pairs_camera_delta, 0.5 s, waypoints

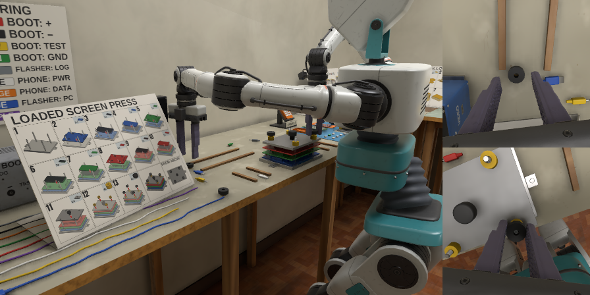R 335 -58 1193, 1 96 28, 97 -9 25, 29. L -111 19 1123, 1 96 28, 81 16 -56, 47. Base. Camera 390, -1 -96 -28

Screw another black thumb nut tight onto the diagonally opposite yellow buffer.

R: position x=+0 y=+0 z=+0 rotation rx=+0.7 ry=+23.1 rz=+6.8 grip=+15 | L: position x=+0 y=+0 z=+0 | base forward=+0 left=+0 turn_left=+0.0
